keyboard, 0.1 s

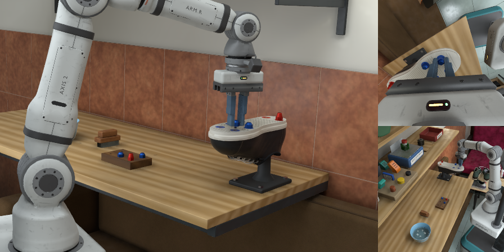R 124 279 1381, -1 100 0, -91 0 -41, 16. Base. Camera 478, 1 21 98, 100 -4 0

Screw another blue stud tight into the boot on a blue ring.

> f2 w1 x16
